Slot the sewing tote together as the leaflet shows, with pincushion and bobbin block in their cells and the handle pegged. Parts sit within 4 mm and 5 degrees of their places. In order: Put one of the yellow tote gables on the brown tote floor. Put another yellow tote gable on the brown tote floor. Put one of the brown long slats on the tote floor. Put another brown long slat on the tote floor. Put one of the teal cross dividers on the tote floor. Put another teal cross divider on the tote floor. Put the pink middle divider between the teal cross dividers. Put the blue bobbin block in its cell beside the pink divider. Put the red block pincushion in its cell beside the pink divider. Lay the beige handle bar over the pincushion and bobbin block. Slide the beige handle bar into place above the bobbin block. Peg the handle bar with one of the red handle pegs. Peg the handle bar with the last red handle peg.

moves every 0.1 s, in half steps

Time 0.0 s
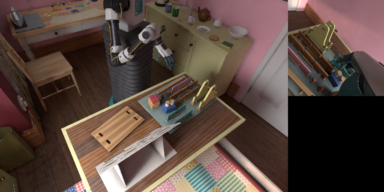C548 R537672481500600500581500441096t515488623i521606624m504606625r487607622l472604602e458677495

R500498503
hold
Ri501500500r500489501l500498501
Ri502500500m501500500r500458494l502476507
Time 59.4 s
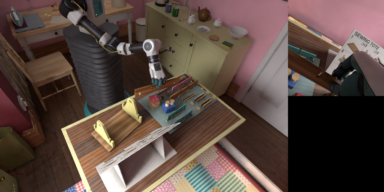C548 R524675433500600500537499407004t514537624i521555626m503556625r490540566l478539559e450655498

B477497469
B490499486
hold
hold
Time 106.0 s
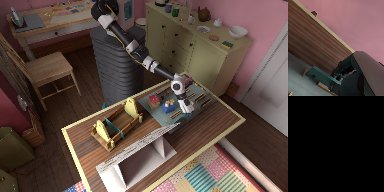C548 R572726416500600500562500421003t515538625i521554625m504555626r490540566l478539560e495659483

R501494504t499513496i497494498m498501501
Rt500516495i498491497m499499500
Rt501517495i500487495m500496499
Rt502518494i501484493m502494497
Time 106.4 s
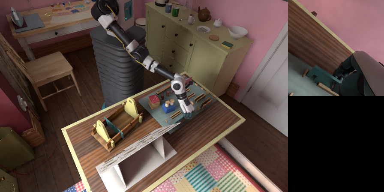C548 R572725417500600500562500421002t513540624i519556626m502557627r490540566l478539560e495659484

hold
hold
R500472503t500503498i502494498m500497499
R500446503t500505496i502491496m500495497
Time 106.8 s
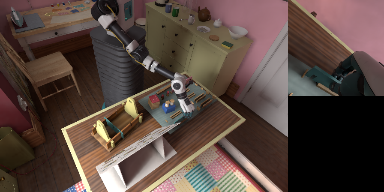C548 R572724417500600500561500421002t514539625i520555625m504556626r490540566l478539560e495659484

R500432503t500507495i501489496m500494497
R497438503t501512494i499488495m500494497
R497458503t503517493m501494497
Rt504522493i497491495
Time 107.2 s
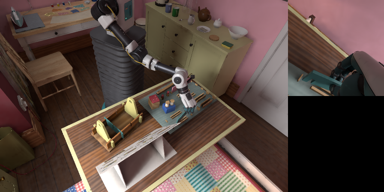C548 R572713417500600499562499421002t513536623i523551624m504554625r490540566l478539560e493661485

hold
hold
Ri500499500m499499500
Ri501498500 B496499500
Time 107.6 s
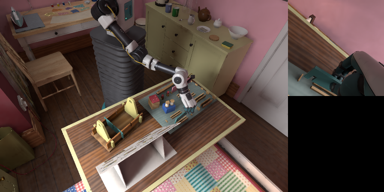C548 R572713417500600500562500421002t514540623i521556625m504557626r490540566l478539560e493661485

Ri501495499m499497500 B484496499
Ri500488496m500493497 B469493499
Ri499485495m500490496 B460491499
B461491499
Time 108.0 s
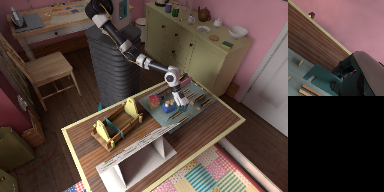C548 R559712421500600500561500421000t515541623i523557626m502557627r490540566l478539560e482662489

B472493499
hold
hold
hold
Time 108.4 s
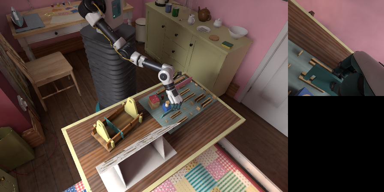C548 R554713422500600500561500421000t515541623i523556626m502557627r490540566l478539560e476660491

hold
hold
hold
hold
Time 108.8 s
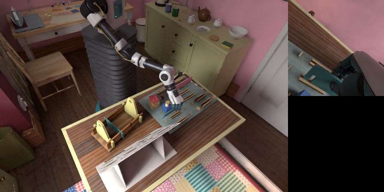C548 R554713422500600500561499421000t515541623i523556626m502557627r490540566l478539560e476662491

hold
hold
hold
hold
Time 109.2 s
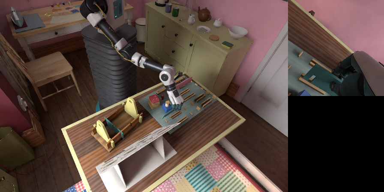C548 R554713422500600500561500421000t515541623i523556626m502557627r490540566l478539560e476661491

R489468502500496500500
R476440501500488500500
R455424496499478499500
R438428495499468499500
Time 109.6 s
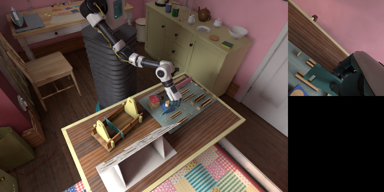C548 R548703421501600499569499428000t515541623i523556626m502556627r490540566l478539560e472664491

R427430492499460499500
R427434492500458500500
R424436492500458500500
R425438494500460500500
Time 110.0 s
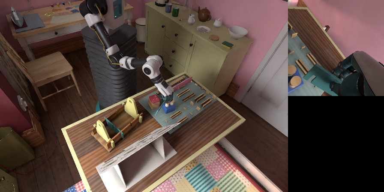C548 R534690419502600498586497449000t515541623i523556626m502556627r490540566l478539560e460670484

R424436492500460500500
R424436492500460500500
R425440491500460500500
R425446491500460500500
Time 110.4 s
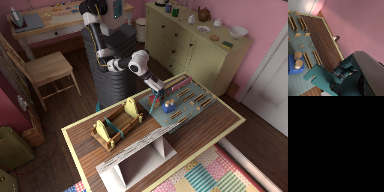C548 R519679418503600498597497475000t515541623i523556626m502556627r490540566l478539560e444670471

R425452491500460500500
R425460494500460500500
R424466492500460497500
R424472492501460499500
